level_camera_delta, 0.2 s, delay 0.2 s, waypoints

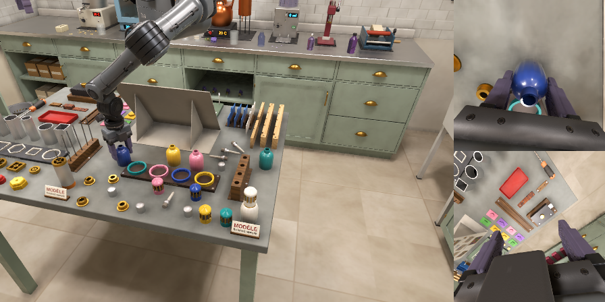R -856 258 1382, 0 100 0, -69 0 72, 94. L -412 701 946, 0 100 -1, 69 1 72, 54. Base. Camera 751, 0 59 81, 100 0 0

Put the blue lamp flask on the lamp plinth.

R500500500 L500490500501500500495 B500500500
